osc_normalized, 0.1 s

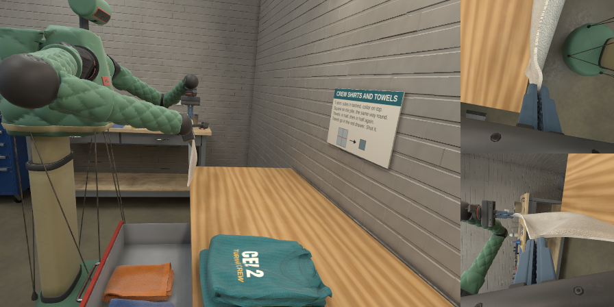R 555 -216 1172, 18 95 -26, 32 -31 -90, 2. L 557 196 1179, 0 -18 -98, -100 0 0, 3. Base. Camera 542 -1461 1387, 16 96 -24, 99 -14 7

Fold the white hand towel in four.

[-0.047, -0.004, -0.050, -0.006, 0.038, 0.018, 1.00, -0.048, 0.003, -0.058, 0.000, 0.000, 0.000, 0.97, 0.000, 0.000, 0.000]
